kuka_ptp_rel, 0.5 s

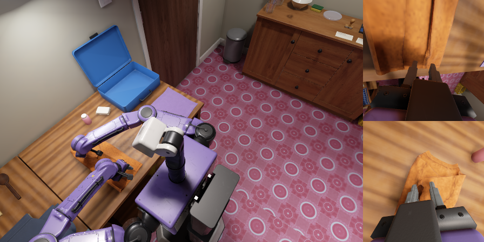R joints 96 -8 80 57 -82 -84 63, 630 113 57, 49 3 -87, 46 -86 23, 31. L joints 119 48 62 135 -59 -61 94, 345 58 47, 0 -36 -93, -2 -93 36, 31. Torso joints 607. Base. Camera -128 196 1085, 33 -45 -83, -83 -56 -3

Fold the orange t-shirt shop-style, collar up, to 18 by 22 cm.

R: PTP_REL {A1 2.20, A2 7.20, A3 4.33, A4 4.20, A5 8.15, A6 -3.52, A7 -1.02}
R: GRIP(33.9)
L: PTP_REL {A1 6.05, A2 1.08, A3 0.45, A4 -4.54, A5 11.85, A6 -14.42, A7 -1.13}
